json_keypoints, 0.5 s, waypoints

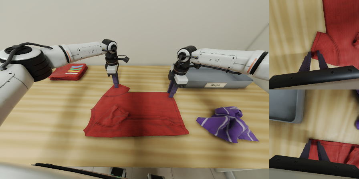R 567 -155 14, 0 0 -100, -99 -14 0, 27. L 601 207 15, 0 0 -100, -99 -14 0, 27. Base. Head 9 46. Camera 149 12 450, 69 10 -72, 15 -99 0
{"right": {"points": [566.8, -154.7, 134.4, 590.2, -151.6, 14.4, 543.5, -158.3, 14.4]}, "left": {"points": [600.6, 207.4, 134.6, 577.8, 203.8, 14.5, 624.0, 210.5, 14.6]}, "base": [0.0, 0.0, 0.000], "head": [0.150, 0.798]}

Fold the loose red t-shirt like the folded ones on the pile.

{"right": {"points": [567.0, -154.6, 131.4, 588.1, -151.9, 11.4, 546.4, -157.9, 11.4]}, "left": {"points": [600.4, 207.6, 131.7, 579.6, 204.4, 11.7, 621.9, 210.4, 11.8]}, "base": [0.0, 0.1, 0.000]}
